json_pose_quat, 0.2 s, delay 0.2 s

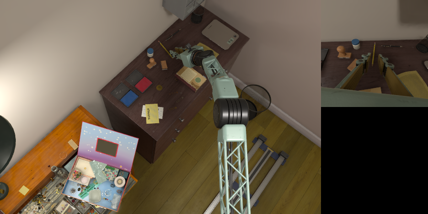R 1156 -531 87, 74 3 -67, 4 -100 0, 30. Base. Camera 401 176 1561, 30 -26 -92, -55 -84 6
{"arm": {"position": [1.156, -0.531, 0.087], "rotation": [0.007, -0.914, -0.017, -0.406], "gripper": 0.030}, "base": [0.000, 0.000, 0.000]}

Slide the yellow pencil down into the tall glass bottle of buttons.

{"arm": {"position": [1.169, -0.527, 0.054], "rotation": [0.009, -0.914, -0.021, -0.406]}}
